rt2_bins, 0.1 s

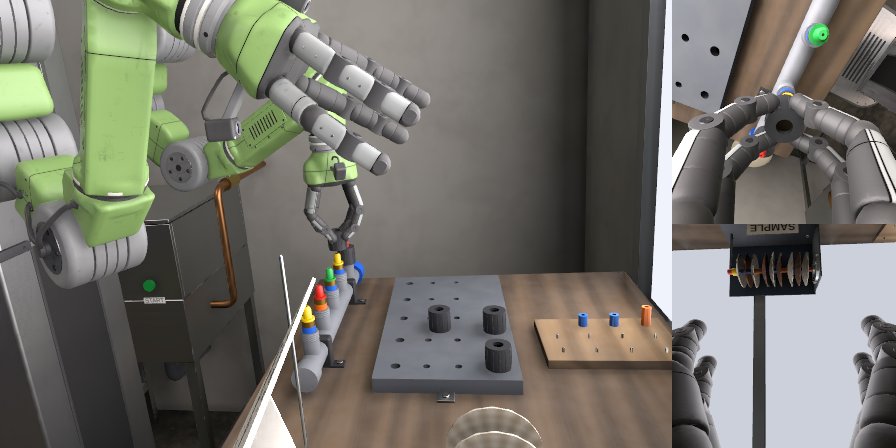R 568 -362 367, 82 0 -57, 0 100 0, 126, tips 18 -74 147, 18 74 147, -18 74 147, -18 -74 147. L 392 141 134, 1 0 -100, -91 -41 -1, 7, tips 19 12 146, 18 -12 146, -18 -12 146, -18 13 146. Base. Camera 613 -794 409, -22 94 -26, 97 20 -10

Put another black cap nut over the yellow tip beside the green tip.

0 128 128 128 128 128 128 0 128 128 128 128 128 128 128 128 128 128 128 128 128 128 128 128 128 129 255 128 128 128 128 128 128 128 128 128 128 128 128 128 128 128
